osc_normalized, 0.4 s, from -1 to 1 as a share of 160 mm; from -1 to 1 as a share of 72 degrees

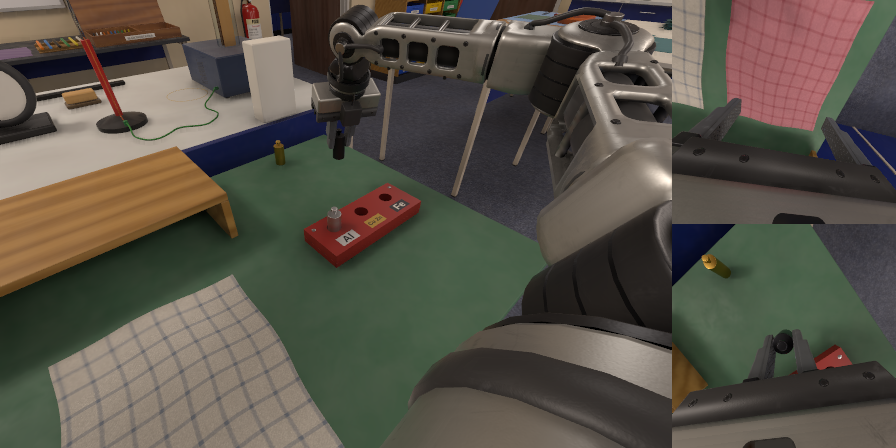R 519 -470 121, 31 -15 -94, -45 -89 0, 24. L 377 282 159, 0 0 -100, 0 100 0, 110. Base. Head -44 41. Camera 101 -58 404, 54 -52 -65, -69 -72 0

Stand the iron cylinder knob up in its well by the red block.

[-0.517, -0.080, 0.029, -0.001, -0.004, -0.017, 1.00, 0.000, 0.000, 0.000, 0.000, 0.000, 0.000, -1.00, 0.000, 0.000, 0.000, 0.000, 0.000]
